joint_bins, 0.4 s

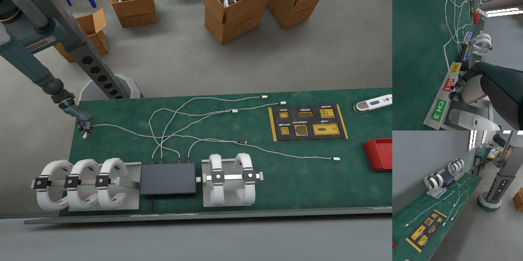R joints -94 56 112 -44 -58, 43 593 113, 48 52 -71, -72 69 2, 2, tips 16 34 124, 16 57 126, 6 45 63. Torso joints 716. Base. Camera -269 1133 989, -14 -30 -94, -86 52 -3

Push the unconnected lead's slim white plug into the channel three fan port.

128 128 128 128 128 0 128 128 128 128 128 128 128 128 128 128 216 136 165
